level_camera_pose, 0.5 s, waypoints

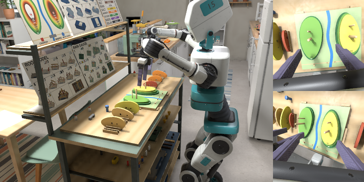R 56 492 1670, -18 87 -46, 32 49 81, 110. L 15 545 1508, -13 99 5, 32 -1 95, 101. Base. Camera 1574, -1 38 93, 100 4 0
R514623667482587454532549581110 L504636627487599505532499595101 B500500500

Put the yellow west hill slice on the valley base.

R505622647481587454532550581115 L497638597480598507535500594057
